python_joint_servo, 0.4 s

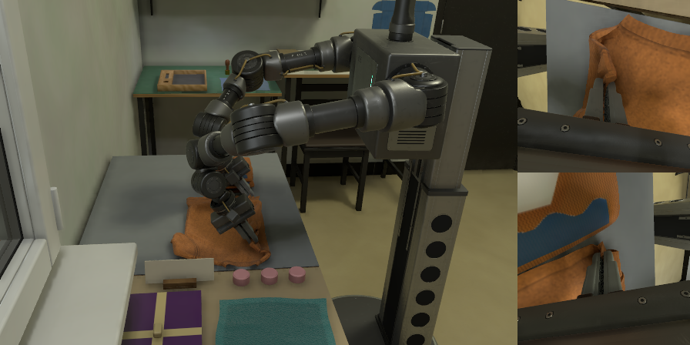R joints 84 -2 -126 63 -73 42 58, 436 -100 27, -60 -4 -80, -80 -4 60, 3. L joints 85 14 -121 77 -72 33 64, 437 175 34, -55 -3 -83, 83 5 -55, 4. Torso joints 729. Base. Camera 496 1294 770, -6 -90 -43, -100 5 3
right.servo_j([1.461, -0.029, -2.206, 1.107, -1.276, 0.740, 1.019])
right.gripper.move(0.003)
left.servo_j([1.481, 0.244, -2.104, 1.337, -1.261, 0.573, 1.109])
left.gripper.move(0.004)
torso.move(0.729)
base.move(0.000, 0.000, 0.000)

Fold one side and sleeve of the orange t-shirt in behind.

right.servo_j([1.450, -0.070, -2.257, 1.031, -1.290, 0.811, 0.967])
right.gripper.move(0.005)
left.servo_j([1.470, 0.221, -2.125, 1.284, -1.267, 0.606, 1.075])
left.gripper.move(0.000)
base.move(0.000, 0.000, -0.001)
